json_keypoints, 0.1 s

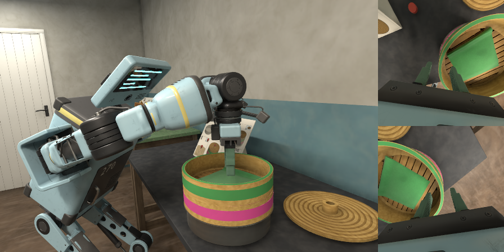R 632 -251 1045, 0 0 -100, 18 -98 0, 45. L 581 24 1045, 0 0 -100, 17 -99 0, 45. Base. Camera 689 -825 1267, -27 95 -18, 96 26 -6
{"right": {"points": [631.8, -251.0, 1164.9, 626.1, -218.9, 1044.9, 637.6, -283.0, 1044.9]}, "left": {"points": [580.9, 23.8, 1165.1, 586.5, -8.4, 1045.1, 575.3, 55.8, 1045.1]}, "base": [0.0, 0.0, 0.000]}

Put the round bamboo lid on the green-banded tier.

{"right": {"points": [632.2, -252.0, 1164.5, 626.5, -219.8, 1044.5, 638.0, -283.9, 1044.4]}, "left": {"points": [581.2, 22.7, 1164.9, 586.9, -9.3, 1044.9, 575.6, 54.9, 1045.0]}, "base": [8.1, -9.0, -0.005]}
